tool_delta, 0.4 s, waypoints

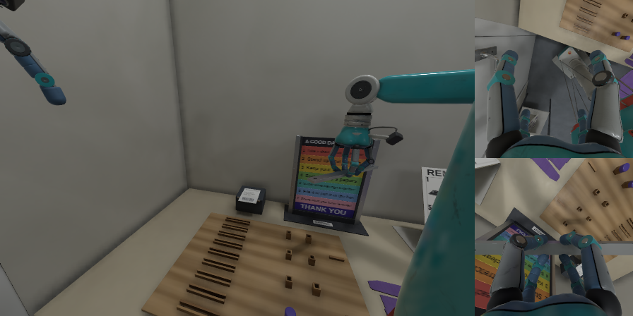R 315 177 445, -1 100 -3, -94 0 34, 29, tips 0 -22 122, 21 0 122, 0 21 122, -20 0 122. L -250 -12 141, 0 100 0, 70 0 72, 126, tips 0 73 123, 73 0 123, 0 -73 123, -73 0 123. Base. Head -46 17. Camera 453, 0 30 95, 100 0 0

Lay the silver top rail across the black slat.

R415508393500501557485t500511495i482500491m500482492r518500492 L500500500 B500500500
